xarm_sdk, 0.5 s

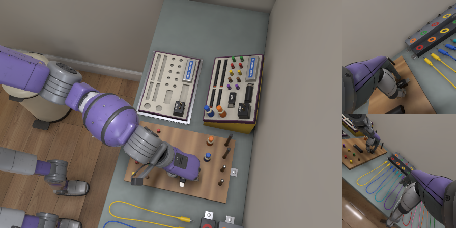R 362 -192 129, -10 0 -99, 99 0 -10, 96, tips 15 -12 123, 21 106 124, 4 106 125, -13 107 122. L 583 51 23, 0 0 -100, -99 14 0, 18, tips 15 -23 124, 15 -69 126, 6 -43 74, -10 -40 66. Base. Camera 572 -119 914, -4 37 -93, 100 7 -2
right.set_servo_cartesian([361.6, -192.0, 129.4, -174.2, 0.1, 90.0])
right.set_gripper_position(850)
right.move_thumb(14.9, -12.0, 123.1)
right.move_index(21.1, 105.6, 124.2)
right.move_middle(3.9, 106.3, 125.3)
right.move_ring(-12.5, 106.7, 121.6)
left.set_servo_cartesian([582.8, 50.8, 22.7, 180.0, 0.0, -98.3])
left.set_gripper_position(163)
left.move_thumb(15.3, -22.8, 124.3)
left.move_index(15.0, -69.4, 125.9)
left.move_middle(6.1, -43.2, 74.2)
left.move_ring(-9.9, -40.4, 66.1)
base.move(0.0, 0.0, 0.0)

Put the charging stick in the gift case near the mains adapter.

right.set_servo_cartesian([361.4, -192.0, 129.7, -174.2, 0.1, 90.0])
left.set_servo_cartesian([582.0, 50.3, 19.7, 180.0, 0.0, -98.3])
left.set_gripper_position(0)
left.move_thumb(16.3, -38.8, 121.5)
left.move_index(17.4, -49.1, 121.3)
left.move_middle(6.1, -43.3, 71.4)
left.move_ring(-9.9, -40.4, 63.1)
